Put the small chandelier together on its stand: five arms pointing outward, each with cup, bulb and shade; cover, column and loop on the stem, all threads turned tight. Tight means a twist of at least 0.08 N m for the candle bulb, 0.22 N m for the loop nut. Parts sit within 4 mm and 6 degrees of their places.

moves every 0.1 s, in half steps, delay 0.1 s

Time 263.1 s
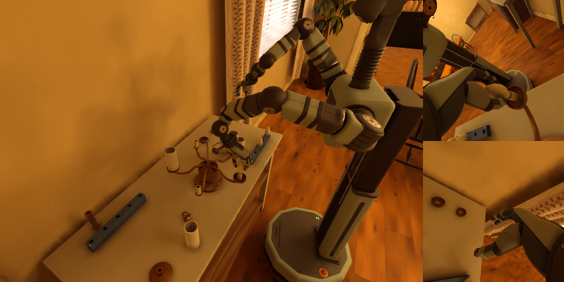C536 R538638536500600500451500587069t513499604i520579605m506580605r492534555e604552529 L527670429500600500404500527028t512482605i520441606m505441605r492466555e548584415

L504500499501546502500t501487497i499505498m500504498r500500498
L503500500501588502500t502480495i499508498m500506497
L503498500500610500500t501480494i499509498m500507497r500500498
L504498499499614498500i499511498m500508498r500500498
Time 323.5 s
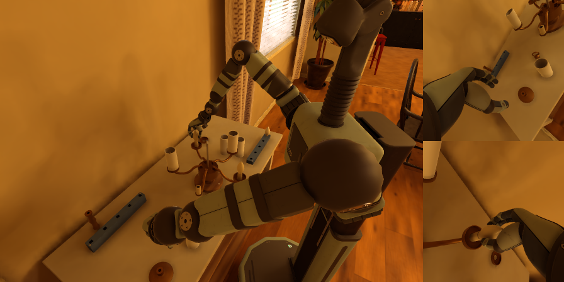C536 R474671489502600499413502549025t513520604i521558605m505558605r492535547e528561467 L464639329501600500570499428042t513488604i520434606m505433606r492466555e539553300

R500500497502566499500t503517496m499493498r500501499
R502500499500562500500t503514497i498492498m500494498
R502500499500562500500t502513497i498493498m500495498
R502498499500562500500
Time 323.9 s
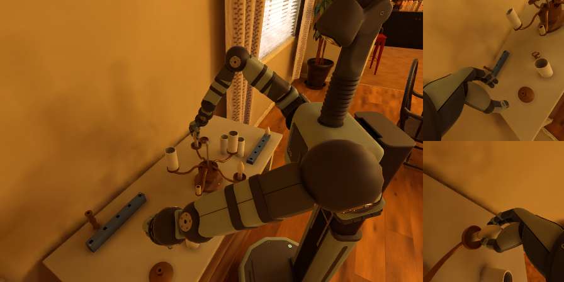C536 R473671489501600499448501585025t513520604i521558605m505558605r492536547e522563457 L464639329501600500569499428042t513488604i520434606m505433606r492466555e539553299

R500498497500562500500
R502500499502562499500
R502500499502562499500
R503498500500560500500
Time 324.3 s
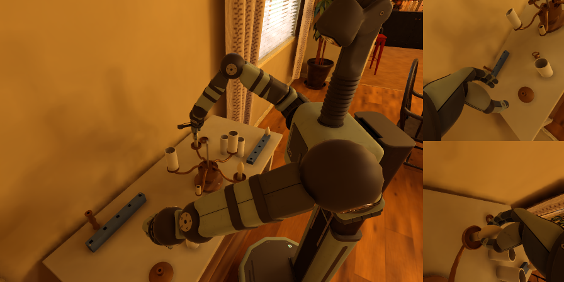C536 R473671488501600499491501600026t513520604i520558605m505559605r492536546e517569451 L464639329501600500570499428042t513488604i520434606m505433606r492466555e539553299

R503498500500560500500
R503498500500560500500
R503498500500560500500
R502498499500560500500
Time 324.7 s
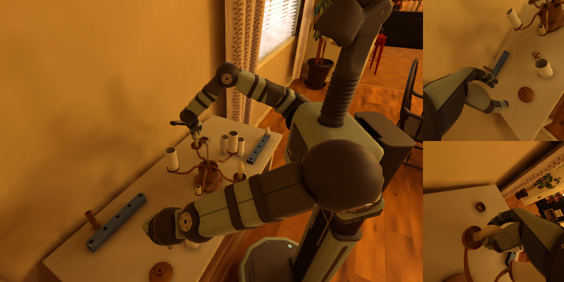C536 R473671488500600499536501593026t512520604i520558605m505559605r492536546e513576450 L464639329501600500569499428042t513488604i520434606m505433606r492466555e539553299

R502500499500548500500t504514496i499491498m500493498
R503500500500532500500t506516496i498490498m500491498
R504498499500522500500t506518495i498489497m499490497
R504498499500496500500t507518495
